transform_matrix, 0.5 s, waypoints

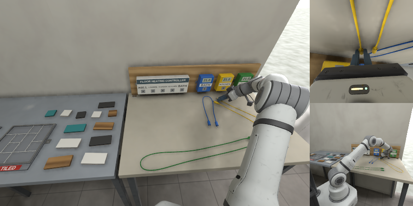R 776 -74 17, 32 54 -78, -86 51 0, 13. Base. Head 14 40. Camera 6 171 558, 74 19 -64, 24 -97 0
matrix: -0.396 -0.861 0.320 0.776 -0.669 0.509 0.541 -0.074 -0.629 0.000 -0.777 0.017; gripper: 0.013
base: 0.000 0.000 0.000
head: 0.246 0.699

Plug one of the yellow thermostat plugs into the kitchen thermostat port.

matrix: -0.615 -0.537 0.577 0.779 -0.498 0.832 0.244 -0.095 -0.611 -0.138 -0.779 0.062; gripper: 0.000
